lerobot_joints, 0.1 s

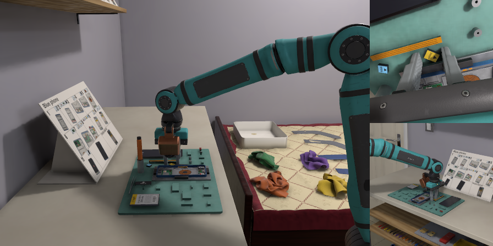R joints 19 7 106 0 66 -111, 673 -207 822, 1 0 -100, -100 -4 -1, 31. Base. Camera 538 821 1274, 8 -95 -29, -100 -8 -1
{"j1.pos": 18.8, "j2.pos": 7.3, "j3.pos": 106.0, "j4.pos": 0.3, "j5.pos": 66.2, "j6.pos": -111.0, "grip.pos": 28, "forward.pos": 0.0, "left.pos": 0.0, "turn_left.pos": 0.0}

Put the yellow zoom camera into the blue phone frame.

{"j1.pos": 18.8, "j2.pos": 7.4, "j3.pos": 106.0, "j4.pos": 0.3, "j5.pos": 66.2, "j6.pos": -111.0, "grip.pos": 25, "forward.pos": 0.0, "left.pos": 0.1, "turn_left.pos": 0.0}
